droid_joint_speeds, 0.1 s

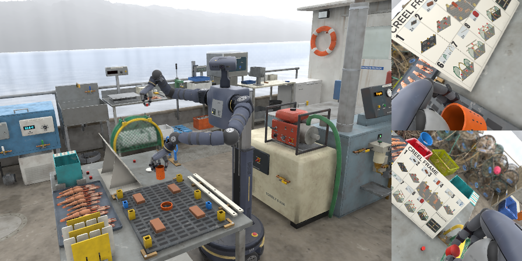R joints 87 67 -51 112 79 -94 35, 501 -319 426, 0 0 -100, 100 9 0, 5, tips 15 33 124, 15 61 125, 7 45 64, -10 41 58, -22 41 52. L joints 67 38 -76 86 63 -52 16, 628 130 126, -1 -1 -100, -83 55 0, 45, tips 15 -15 124, 24 -74 125, 7 -76 126, -10 -43 56, -22 -41 51. Torso joints 793. Base. Camera 1231 1576 829, -49 -82 -29, -85 52 -3

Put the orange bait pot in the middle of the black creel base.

[0.00, 0.00, 0.00, 0.00, 0.00, 0.00, 0.00, 1.00, 0.000, 0.000, 0.000, 0.000, 0.000, 0.000, 0.000, 0.000, 0.000, 0.000, 0.000, 0.000, 0.000, 0.000, 0.000, 0.09, 0.27, -0.01, -0.29, 0.38, 0.11, -0.35, 0.69, 0.000, 0.000, 0.000, 0.000, 0.000, 0.000, 0.000, 0.000, 0.000, 0.000, 0.000, 0.000, 0.000, 0.000, 0.000, -0.002, 0.000, 0.000, 0.00]
